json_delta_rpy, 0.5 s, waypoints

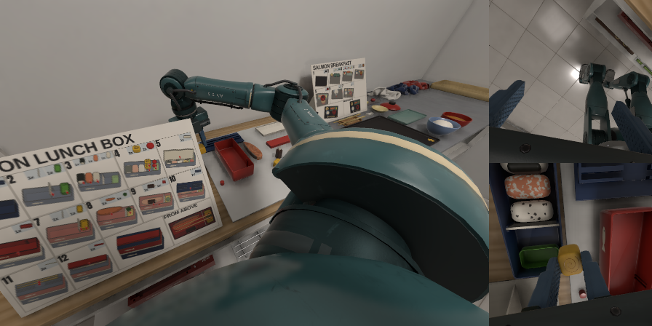R 491 -348 104, -4 -12 -99, -29 -95 13, 27. L 273 330 224, 0 0 -100, 0 -100 0, 110. Base. Head -53 42. Camera 80 -67 444, 45 -59 -67, -80 -60 0

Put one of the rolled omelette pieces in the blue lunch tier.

{"right": {"position": {"x": 29.9, "y": 22.9, "z": -22.8}, "rotation": {"roll": -1.1, "pitch": 0.1, "yaw": -9.5}, "grip": 0.23}, "left": {"position": {"x": 0.0, "y": 0.0, "z": -0.2}}}
